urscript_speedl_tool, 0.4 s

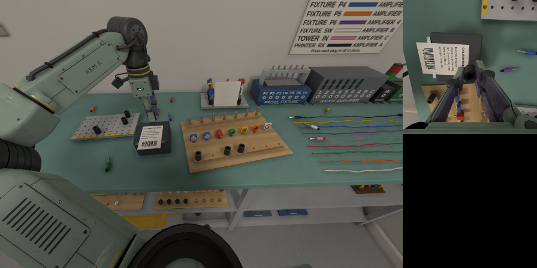R -180 323 431, 0 100 -1, -15 1 99, 19. Base. Camera 452, 0 70 71, 100 0 0

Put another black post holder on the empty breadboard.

speedl(in_tool([0.229, 0.081, 0.012, 0.00, 0.01, 0.03]), a=5)
rq_move(254)
set_base([0.000, 0.000, 0.000])
